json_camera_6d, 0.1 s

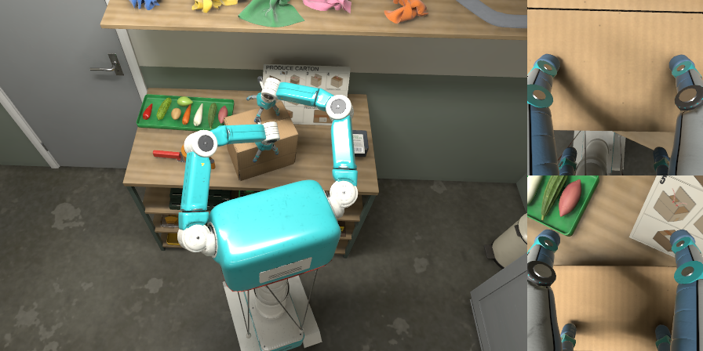R -3 -310 1832, -16 16 97, 89 45 8, 126, tips 0 -73 123, 73 0 123, 0 76 122, -73 0 123. L -8 -129 1770, -15 16 98, 41 -89 21, 126, tips 0 72 123, 73 0 123, 0 -72 123, -72 0 123. Base. Camera 1642, 0 -54 -84
{"right": {"position": [-0.003, -0.310, 1.832], "rotation": [0.424, -0.881, 0.211, 0.891, 0.447, 0.076], "gripper": 0.126, "thumb": [0.000, -0.073, 0.123], "index": [0.073, 0.000, 0.123], "middle": [0.000, 0.076, 0.122], "ring": [-0.073, 0.000, 0.123]}, "left": {"position": [-0.008, -0.129, 1.770], "rotation": [-0.900, -0.431, -0.066, 0.410, -0.887, 0.211], "gripper": 0.126, "thumb": [0.000, 0.072, 0.123], "index": [0.073, 0.000, 0.123], "middle": [0.000, -0.072, 0.123], "ring": [-0.072, 0.000, 0.123]}, "base": [0.000, 0.000, 0.000]}

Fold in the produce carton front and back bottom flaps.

{"right": {"position": [-0.006, -0.327, 1.822], "rotation": [0.423, -0.883, 0.205, 0.890, 0.448, 0.091], "gripper": 0.112, "thumb": [0.000, -0.062, 0.123], "index": [0.062, 0.000, 0.123], "middle": [0.000, 0.061, 0.123], "ring": [-0.061, 0.000, 0.123]}, "left": {"position": [-0.005, -0.129, 1.763], "rotation": [-0.901, -0.430, -0.055, 0.409, -0.885, 0.224], "gripper": 0.115, "thumb": [0.000, 0.067, 0.125], "index": [0.064, 0.000, 0.126], "middle": [0.000, -0.072, 0.124], "ring": [-0.072, 0.000, 0.123]}, "base": [0.000, 0.000, 0.000]}
